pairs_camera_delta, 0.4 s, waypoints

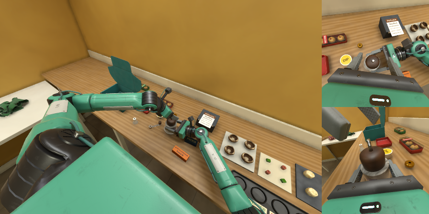R 62 113 785, -79 -21 57, 57 -58 58, 73. L 66 38 703, 56 32 76, 50 61 -62, 76. Base. Head 37 44. Camera 689, 0 -71 -70

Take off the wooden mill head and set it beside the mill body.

R: position x=+0 y=-1 z=-1 rotation rx=+0.2 ry=+0.0 rz=+0.0 grip=-8 | L: position x=-1 y=+44 z=+49 | base forward=+0 left=+0 turn_left=+0.0
